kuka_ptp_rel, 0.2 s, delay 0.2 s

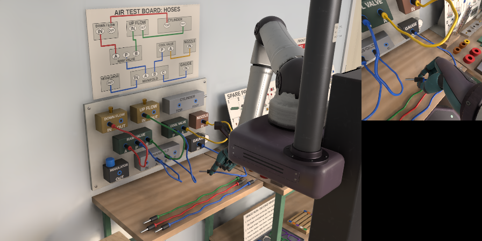R joints 41 77 12 114 -7 -46 38, 457 -119 935, 37 45 -81, 51 -83 -22, 1, tips 12 35 124, 17 58 126, 7 45 63, -10 42 56, -22 42 51. Torso joints 964. Base. Camera -405 790 1604, 71 -61 -35, -66 -75 0

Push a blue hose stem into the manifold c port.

PTP_REL {A1 -3.97, A2 -1.05, A3 0.86, A4 -2.73, A5 11.91, A6 2.64, A7 0.21}
GRIP(0.0)
